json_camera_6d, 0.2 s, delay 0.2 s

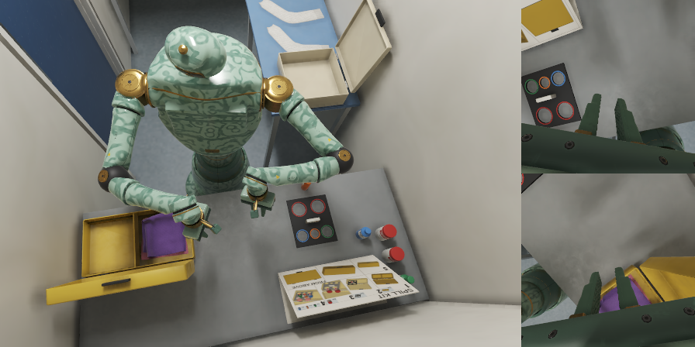R -190 198 1044, 13 47 87, -25 87 -43, 22. L -6 142 1114, 3 60 80, -94 -25 22, 22. Base. Camera 1304, 7 -37 -93
{"right": {"position": [-0.190, 0.198, 1.044], "rotation": [0.959, 0.165, -0.230, -0.252, 0.868, -0.428], "gripper": 0.022}, "left": {"position": [-0.006, 0.142, 1.114], "rotation": [-0.331, 0.763, -0.555, -0.943, -0.246, 0.224], "gripper": 0.022}, "base": [0.000, 0.000, 0.000]}

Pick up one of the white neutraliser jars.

{"right": {"position": [-0.193, 0.212, 1.081], "rotation": [0.959, 0.163, -0.231, -0.250, 0.869, -0.427], "gripper": 0.022}, "left": {"position": [-0.009, 0.156, 1.151], "rotation": [-0.331, 0.763, -0.555, -0.943, -0.247, 0.223], "gripper": 0.022}, "base": [0.000, 0.000, 0.000]}
